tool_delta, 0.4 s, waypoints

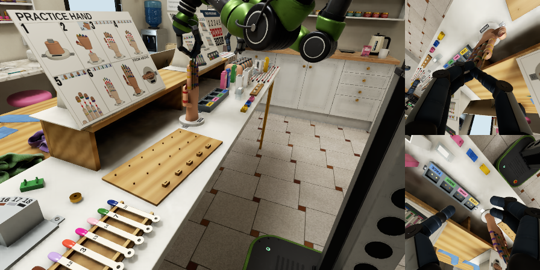R 148 161 1141, 1 100 -1, 43 -1 -91, 60, tips 0 -39 138, 12 38 138, -12 38 138. L -34 149 941, 20 92 33, -90 31 -32, 0, tips 0 4 145, 12 -5 147, -12 -4 146. Base. Camera 433, 2 46 89, 100 -4 0

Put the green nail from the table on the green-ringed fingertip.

R500500500500500500499t500501499i500500500m500500500 L501502502499501500500t500494497i500508496m500504498 B500500500
